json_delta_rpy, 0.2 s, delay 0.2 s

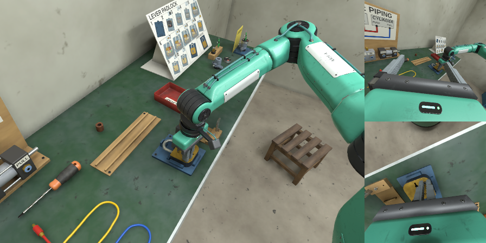R 453 -371 50, 0 0 -100, 47 88 0, 7. L 506 69 316, 42 -90 -7, -89 -43 15, 110. Base. Camera 410 115 675, 10 -71 -70, -98 -21 7

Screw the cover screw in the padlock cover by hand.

{"right": {"position": {"x": -0.2, "y": 0.5, "z": 0.0}, "rotation": {"roll": -0.2, "pitch": 0.0, "yaw": -23.0}, "grip": 0.00}}
